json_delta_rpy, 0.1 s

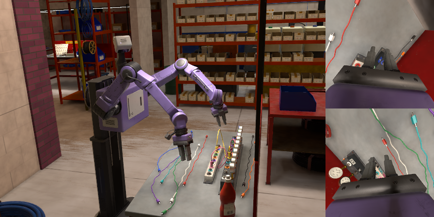R 549 -248 133, 24 -17 -96, -93 26 -28, 27. L 590 296 144, 13 26 -96, 81 53 25, 27. Base. Camera 1113 -1666 859, -42 86 -29, 91 42 -5

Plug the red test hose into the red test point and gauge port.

{"right": {"position": {"x": -0.1, "y": -4.8, "z": -8.9}, "rotation": {"roll": -3.0, "pitch": 1.9, "yaw": 1.7}}, "left": {"position": {"x": -13.5, "y": 10.9, "z": -9.5}, "rotation": {"roll": 2.5, "pitch": 2.5, "yaw": -2.0}}}
